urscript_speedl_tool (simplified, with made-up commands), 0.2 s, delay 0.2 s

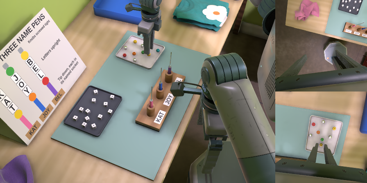R 46 1046 1104, 0 100 0, 42 0 91, 25. L 166 766 467, 0 100 0, 3 0 100, 128. Base. Camera 1098, 0 77 64, 100 0 0

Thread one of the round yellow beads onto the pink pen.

right: speedl(in_tool([0.000, 0.000, 0.015, 0.00, 0.00, 0.00]), a=5)
right: rq_move(205)
left: speedl(in_tool([0.000, 0.000, 0.000, 0.00, 0.00, 0.00]), a=5)
left: rq_move(0)
set_base([0.000, 0.000, 0.00])
